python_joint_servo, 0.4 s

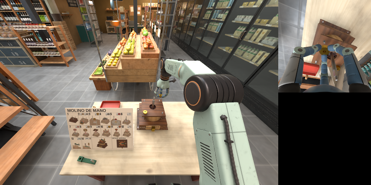R joints -4 35 63 0 73 -167, 590 39 223, -1 1 -100, -99 17 1, 21, tips 0 -18 145, 14 10 145, -19 10 146. Torso joints 222. Base. Head 0 41. Camera 59 210 717, 75 0 -66, 0 -100 0
arm.servo_j([-0.064, 0.604, 1.107, -0.005, 1.271, -2.909])
arm.gripper.move(0.021)
arm.move_thumb(0.000, -0.018, 0.145)
arm.move_index(0.014, 0.010, 0.145)
arm.move_middle(-0.019, 0.010, 0.146)
torso.move(0.222)
base.move(0.000, 0.000, 0.000)
head.move(-0.001, 0.722)

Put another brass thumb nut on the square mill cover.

arm.servo_j([-0.053, 0.615, 1.174, 0.020, 1.177, -2.929])
arm.gripper.move(0.006)
arm.move_thumb(0.000, 0.006, 0.131)
arm.move_index(-0.018, -0.006, 0.121)
arm.move_middle(0.016, -0.010, 0.118)
